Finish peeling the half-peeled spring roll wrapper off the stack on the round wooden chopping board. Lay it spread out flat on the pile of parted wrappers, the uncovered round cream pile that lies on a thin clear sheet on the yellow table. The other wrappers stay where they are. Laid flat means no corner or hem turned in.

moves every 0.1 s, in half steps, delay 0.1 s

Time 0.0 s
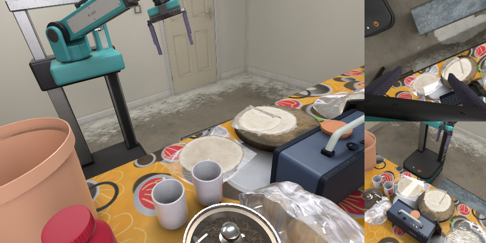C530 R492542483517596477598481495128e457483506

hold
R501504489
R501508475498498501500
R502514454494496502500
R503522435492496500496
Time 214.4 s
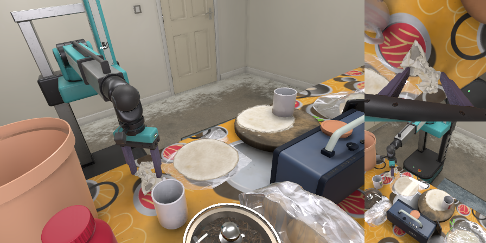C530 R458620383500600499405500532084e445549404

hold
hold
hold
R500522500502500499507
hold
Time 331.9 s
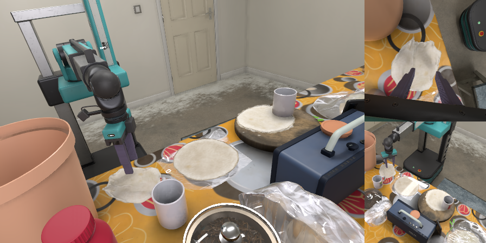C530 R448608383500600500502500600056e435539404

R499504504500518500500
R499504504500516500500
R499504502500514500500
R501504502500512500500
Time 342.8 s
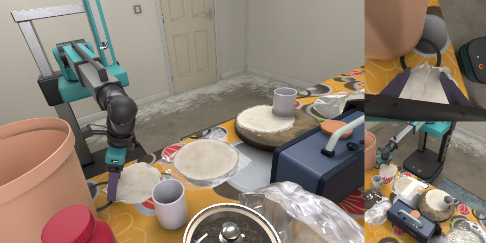C530 R434619371466594497490500600082e445552393

R500532494502500499507
hold
R500530494500502500506
hold
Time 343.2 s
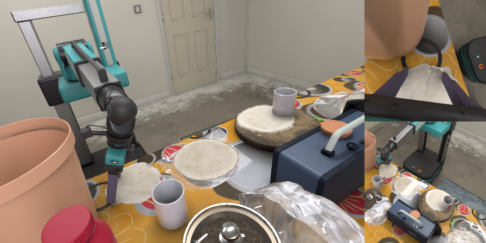C530 R434619370466594497491500600093e445552393

R500532494
hold
hold
hold
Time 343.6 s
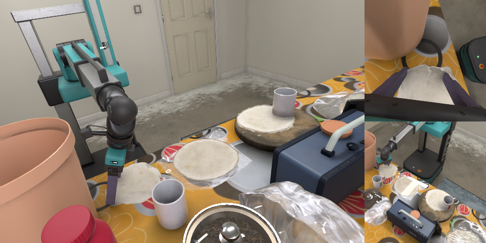C530 R434619369465594497491500600099e445552392

R501510496
R503510495
R504500499
R507484502
R512470505
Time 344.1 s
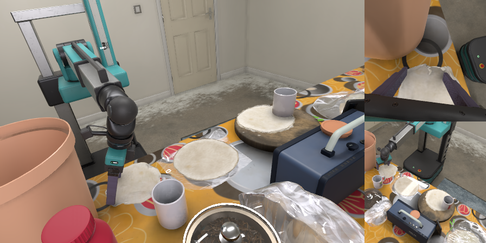C530 R434619369466594497491500600099e445551392

R515464510501500498500
R520466513502500491500
R525468514502500485500
R529472515502500477500
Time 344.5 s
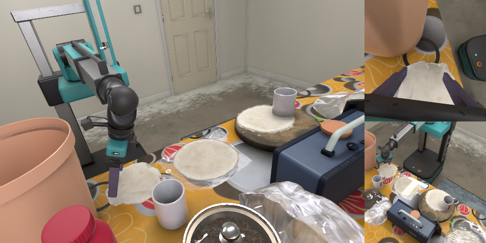C530 R437612371468595498491500600099e446545394

R533474516502500470500
R536476517503500466500
R536478517503500468500
R531480514503500474500
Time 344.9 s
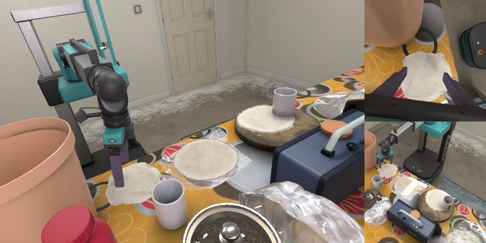C530 R444606374487599499491500600099e440537396

R524486512501500483500
R512494507502500491500
hold
hold
